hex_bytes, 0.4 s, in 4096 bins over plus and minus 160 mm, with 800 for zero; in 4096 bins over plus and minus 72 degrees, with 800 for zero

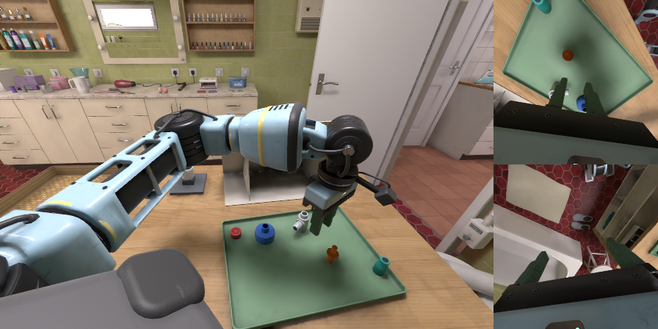R 394 219 -186, 0 100 0, -67 0 74, 110. L 167 353 311, -1 100 0, -80 -1 -59, 33. Base. Head 48 32. Camera 474, 0 53 85, 100 0 0

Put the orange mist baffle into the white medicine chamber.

8008008008008008000009876BA91A800800800B41800800800800800
